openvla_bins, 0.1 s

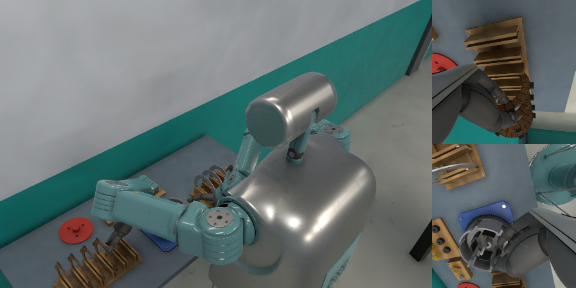R -84 215 1331, -95 3 33, 20 83 52, 20, tips 14 30 124, 21 66 125, 2 63 125. L -336 335 1179, -38 70 -60, 44 -44 -78, 8, tips 15 -30 124, 15 -62 125, 7 -44 72. Base. Camera 1142, 9 -78 -62

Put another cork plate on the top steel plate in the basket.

131 122 130 119 137 132 49 128 128 128 128 128 128 128 128 128 128 128 128 128 128 128 0 129 127 128 128 128 128 128 128 127 128 128 128
